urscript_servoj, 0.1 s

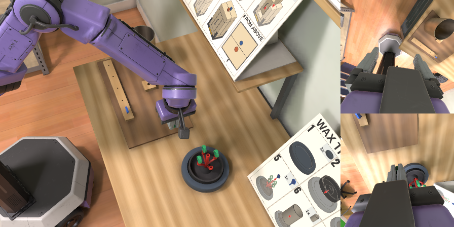R joints 156 24 -48 99 30 -62 -110, 360 -572 141, 5 14 -99, 92 -39 -1, 7. L joints 128 5 75 76 94 110 -149, 462 -52 309, 0 0 -100, 0 -100 0, 94. Torso joints 730. Base. Camera -30 -946 1010, 39 39 -84, 71 -71 0
servoj([2.7211, 0.4176, -0.8315, 1.7314, 0.5152, -1.0751, -1.9281]) # right
rq_move(237) # right
servoj([2.2317, 0.0946, 1.3133, 1.3350, 1.6332, 1.9114, -2.6035]) # left
rq_move(0) # left
set_torso([0.730])
set_base([0.000, 0.000, 0.0000])

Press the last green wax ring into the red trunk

servoj([2.6694, 0.5587, -0.8671, 1.4644, 0.5247, -1.2376, -1.9095]) # right
rq_move(255) # right
servoj([2.2313, 0.0930, 1.3125, 1.3330, 1.6332, 1.9125, -2.6046]) # left
